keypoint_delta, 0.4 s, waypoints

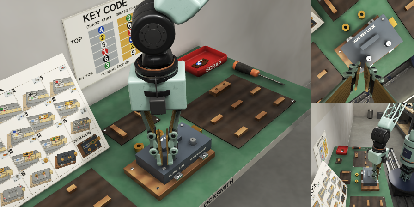R -28 651 681, 0 100 -1, 100 0 -4, 12. Base. Camera 750, -5 59 81, 100 8 0

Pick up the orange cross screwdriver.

R538483589468500479548496494 B500500500
